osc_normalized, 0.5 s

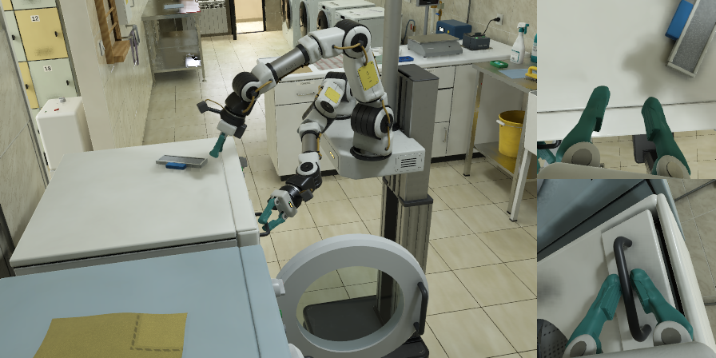R 439 470 1121, 73 61 -30, 38 0 93, 9. L 537 277 1257, 48 -6 -87, -28 -95 -10, 36. Camera 571 1564 1798, -12 -89 -45, -99 16 -5

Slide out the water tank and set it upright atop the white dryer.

[-0.386, 0.000, -0.001, 0.000, 0.000, 0.000, 1.00, -0.451, 0.495, -0.215, -0.157, -0.210, 0.279, 0.01]
